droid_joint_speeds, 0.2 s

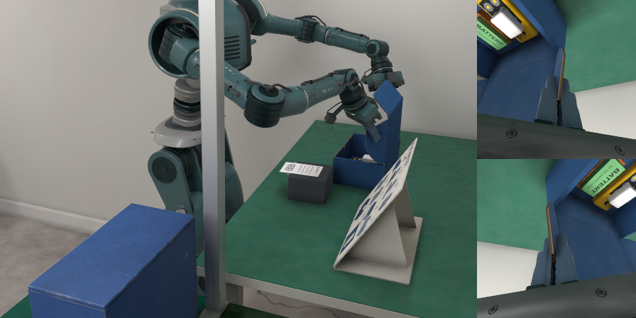R joints 69 24 -79 93 56 -63 27, 542 7 181, 41 37 -83, -69 72 -2, 2. L joints 64 61 -71 90 90 -55 -26, 556 287 179, 38 -40 -84, 75 66 2, 2. Torso joints 473. Base. Camera 730 -1565 753, -33 86 -39, 93 36 0

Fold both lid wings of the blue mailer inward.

[-0.11, -0.34, -0.02, 0.18, -0.90, -0.68, 1.66, 1.00, -0.03, 0.15, -0.15, 0.75, -1.24, 0.22, 2.22, 1.00, 0.000, 0.000, 0.000, 0.00]
